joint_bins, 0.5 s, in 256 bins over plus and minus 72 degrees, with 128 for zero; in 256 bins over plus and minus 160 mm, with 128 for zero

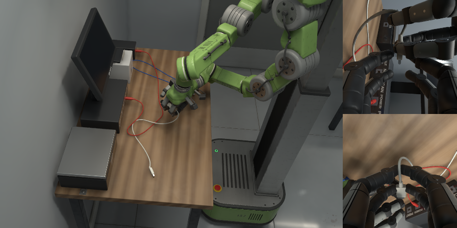R joints -56 22 46 21 26 -116 50, 416 206 117, 14 -19 -97, 72 70 -3, 0, tips 19 -4 145, 18 5 145, -18 15 146, -18 -12 146. L joints -48 -20 32 59 -48 -114 -32, 447 163 117, 69 72 -5, 3 4 100, 22, tips 18 19 147, 18 -19 147, -18 -18 146, -18 17 146. Torso joints 794. Base. Camera 419 1145 1086, 0 -69 -73, -100 -7 6

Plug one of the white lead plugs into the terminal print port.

128 128 128 128 128 128 128 0 128 128 128 128 128 128 128 128 128 128 128 128 120 131 127 127 137 117 135 44 128 128 128 128 128 128 128 128 128 128 128 128 128 128 128 128
